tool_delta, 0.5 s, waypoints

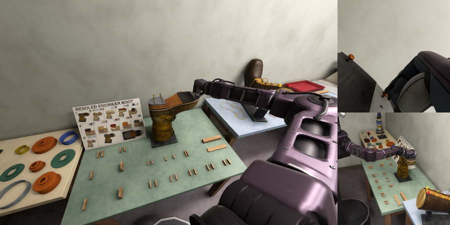R 149 334 584, -14 85 51, -22 -53 82, 0, tips 18 37 67, 15 40 104, 5 37 63, -9 34 56, -19 32 50. Base. Camera 681, 0 65 76, 100 0 0

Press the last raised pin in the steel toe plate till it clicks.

R500500502500500500500t500500501i500502501m500500500r500500500l500500500 B500500500
